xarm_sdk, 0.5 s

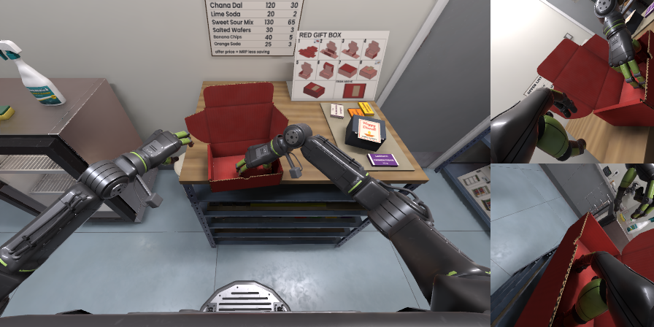R 509 -36 866, 20 4 -98, -9 100 2, 90, tips 13 -6 125, 21 100 125, 6 98 126, -10 41 63, -21 39 57. L 497 192 991, 62 -11 -78, -56 63 -54, 46, tips 15 -16 124, 24 -78 125, 6 -77 126, -10 -40 66, -21 -39 60. Base. Head 0 52. Camera 93 2 1437, 62 0 -78, -1 -100 0
right.set_servo_cartesian([508.5, -36.4, 865.9, 178.8, 11.9, -175.2])
right.set_gripper_position(793)
right.move_thumb(12.9, -5.8, 124.5)
right.move_index(21.2, 99.6, 125.2)
right.move_middle(6.5, 97.9, 125.6)
right.move_ring(-9.5, 40.5, 63.4)
right.move_little(-21.1, 39.4, 57.3)
left.set_servo_cartesian([497.4, 192.2, 991.1, -145.4, 19.0, -125.5])
left.set_gripper_position(411)
left.move_thumb(14.7, -16.0, 124.4)
left.move_index(23.9, -77.6, 125.3)
left.move_middle(6.0, -77.3, 125.6)
left.move_ring(-10.2, -40.3, 66.2)
left.move_little(-21.5, -38.8, 59.8)
base.move(0.0, 0.0, 0.0)
head.move(-0.3, 51.6)

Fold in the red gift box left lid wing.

right.set_servo_cartesian([506.7, -40.6, 847.9, 178.8, 11.0, -174.7])
right.set_gripper_position(769)
right.move_thumb(14.6, -2.7, 125.4)
right.move_index(23.4, 98.6, 125.6)
right.move_middle(6.5, 98.1, 125.6)
right.move_little(-20.9, 39.4, 57.4)
left.set_servo_cartesian([519.9, 206.5, 1001.0, -134.6, 7.9, -109.2])
left.set_gripper_position(413)
left.move_thumb(14.6, -15.9, 124.4)
left.move_index(24.0, -78.2, 125.6)
left.move_middle(6.0, -77.2, 125.7)
left.move_ring(-10.2, -40.4, 66.3)
left.move_little(-21.6, -38.7, 59.5)
